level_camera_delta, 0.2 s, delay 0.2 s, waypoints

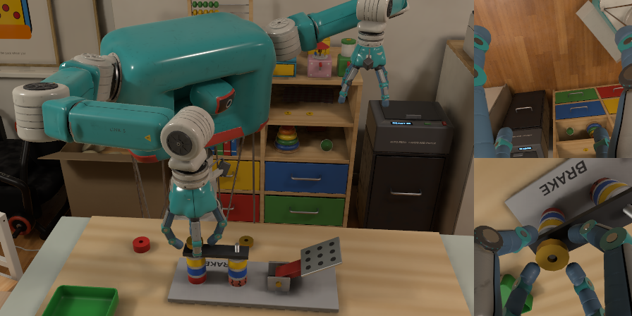R -82 576 712, 0 100 0, 16 1 -99, 41, tips 0 -27 123, 27 0 123, 0 27 123, -27 0 124. L 311 502 1195, 0 100 0, -86 0 -52, 126, tips 0 73 123, 73 0 123, 0 -73 123, -73 0 123. Camera 684, -1 50 87, 100 2 0

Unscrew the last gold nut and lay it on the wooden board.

R499499499499596500492t500504501i495500500m500495500r506500500 L500500500500500500500
